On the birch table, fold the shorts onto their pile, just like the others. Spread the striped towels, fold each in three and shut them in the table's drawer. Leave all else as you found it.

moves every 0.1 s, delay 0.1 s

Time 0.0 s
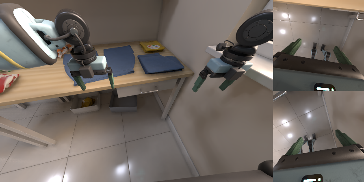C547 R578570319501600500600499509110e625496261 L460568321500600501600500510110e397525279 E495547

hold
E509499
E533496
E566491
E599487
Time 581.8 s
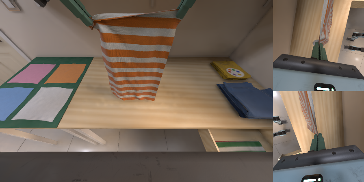C551 R532518333479592533499466594002e603505285 L467520333542585532500535406003e389514281 E500552

hold
hold
hold
hold
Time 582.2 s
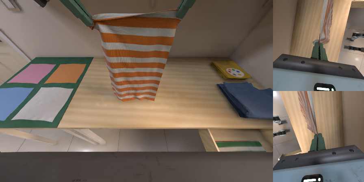C551 R532518333479592533499466594002e603505285 L467520333542585532500535406003e389514281 E500552

hold
hold
hold
hold
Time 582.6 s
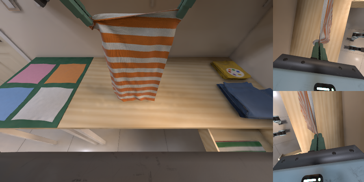C551 R532518333479592533499466594002e603505285 L467520333542585532500535406003e389514281 E500552

hold
hold
hold
hold
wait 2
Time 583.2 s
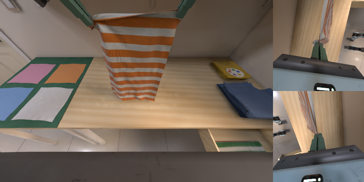C551 R532518333479592533499466594002e603505285 L467520333542585532500535406003e389514281 E500552

hold
hold
hold
hold
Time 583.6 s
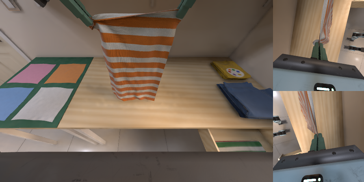C551 R532518333479592533499466594002e603505285 L467520333542585532500535406003e389514281 E500552

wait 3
L498501501499497500500
L498501501498493499500
L499500501497490499500
L499500500497488499500e500494497
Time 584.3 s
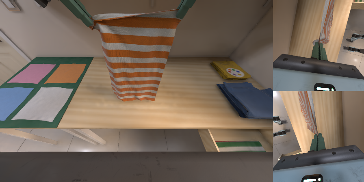C551 R532518333479592533499466594002e603505285 L467520333542585532505533406003e389514281 E500552

L499500500498487499500
L499499501498487499500
L499500501497487499500
L499500500497487498500
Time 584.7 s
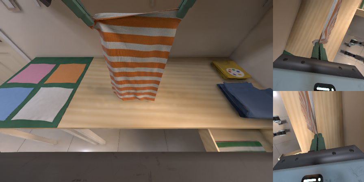C551 R532517333479592533499466594002e603505285 L468520333538585536522529407003e389511280 E500552

L499500500497487498500
L499500501497487499500
L500500501497487499500
L500500500497487498500e502492497
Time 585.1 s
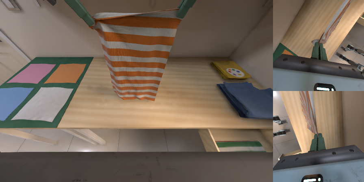C551 R532517333479592533499466594002e603505285 L468520333535585539540524412003e390510280 E500552

L499500500497487498500
L499499500498487499500
L499499500498487499500
L500500500497487498500
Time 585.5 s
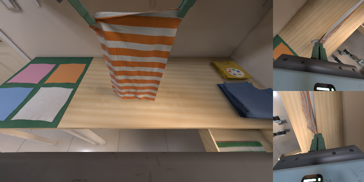C551 R532517333479592533499466594002e603505285 L469520333529586541558518421003e391507279 E500552

L500500500497487498500
L499500500497487499500
L499500500497487499500
L500500500497487498500
